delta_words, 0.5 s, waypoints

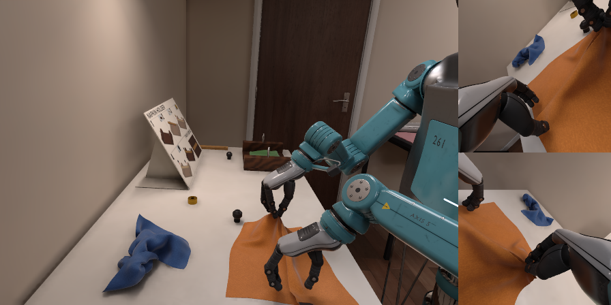R 136 367 668, 0 100 0, -100 0 -6, 0, tips 16 37 125, 23 49 125, 4 48 125. L 144 406 465, 0 100 0, 100 0 -7, 44, tips 15 -17 124, 21 -76 126, 4 -76 126. Base. Camera 436, 1 30 95, 100 -4 0

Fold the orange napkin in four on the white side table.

R right 0t501518494i497489495m500494497 L right 1 down 21 away 1 tipaway 0 close 1t500500500i500500500m500500500 B500500500
